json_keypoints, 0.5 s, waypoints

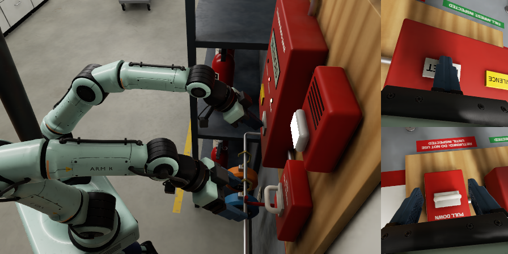R 236 -422 1147, 58 -42 -70, 58 81 0, 80. L 440 -289 1158, 57 -41 -71, 58 81 0, 0. Camera -42 -643 1738, 41 57 -71, 79 -61 -3
{"right": {"points": [167.0, -371.8, 1231.1, 206.8, -462.4, 1146.8, 265.2, -381.2, 1146.5]}, "left": {"points": [370.9, -239.5, 1243.3, 445.5, -280.9, 1158.3, 433.8, -297.1, 1158.3]}}

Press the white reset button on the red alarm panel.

{"right": {"points": [132.6, -353.9, 1253.1, 168.5, -449.4, 1168.0, 234.1, -356.4, 1167.5]}, "left": {"points": [376.4, -245.0, 1243.2, 451.0, -286.2, 1158.2, 439.4, -302.5, 1158.3]}}
